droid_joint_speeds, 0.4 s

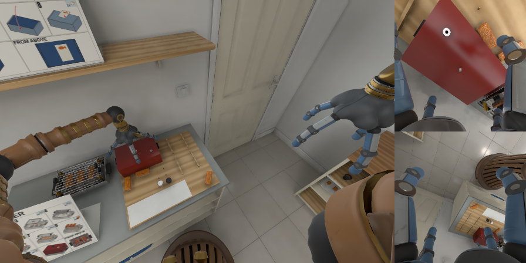R joints 104 95 -64 136 112 -104 -54, 355 -481 529, 0 0 -100, 0 100 0, 195, tips 0 -110 179, 109 0 179, 0 109 179, -109 0 179. L joints 54 76 -103 94 75 -78 63, 691 321 149, 0 0 -100, -94 -34 0, 195, tips 0 110 179, 146 0 157, 0 -110 179, -145 0 157. Torso joints 524. Base. Camera 113 -11 906, 66 -8 -75, -12 -99 0

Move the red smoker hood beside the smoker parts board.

[0.00, 0.00, 0.00, 0.00, 0.00, 0.00, 0.00, 0.00, 0.000, 0.000, 0.000, 0.000, 0.000, 0.000, 0.000, 0.000, 0.000, 0.000, 0.000, 0.000, -0.04, -0.11, -0.11, -0.14, -0.09, 0.13, -0.04, 0.00, 0.000, 0.000, 0.000, 0.000, 0.000, 0.000, 0.000, 0.000, 0.000, 0.000, 0.000, 0.000, -0.001, 0.000, 0.000, 0.000]
